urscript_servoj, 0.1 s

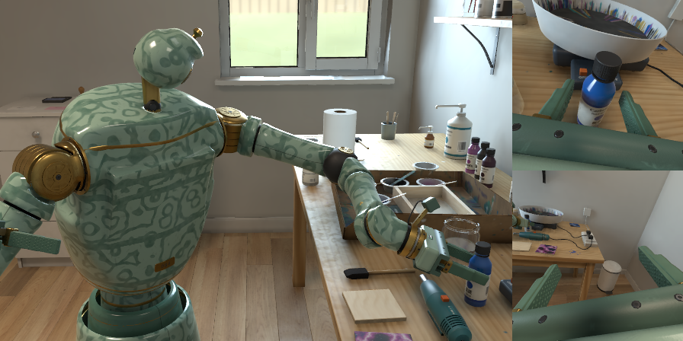R joints 22 43 54 125 -108 89 -71, 478 -418 281, 85 51 -7, 49 -76 43, 110. L joints 93 33 -85 79 32 -90 -62, 792 303 76, 81 48 -34, 51 -86 0, 64. Torso joints 145. Camera 1085 -611 566, -67 68 -31, 71 70 -1
servoj([0.3756, 0.7425, 0.9449, 2.1843, -1.8790, 1.5553, -1.2357]) # right
rq_move(0) # right
servoj([1.6172, 0.5763, -1.4831, 1.3715, 0.5641, -1.5631, -1.0795]) # left
rq_move(106) # left
set_torso([0.145])

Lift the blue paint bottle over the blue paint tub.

servoj([1.6198, 0.5694, -1.4902, 1.3378, 0.5500, -1.5236, -1.0918]) # left
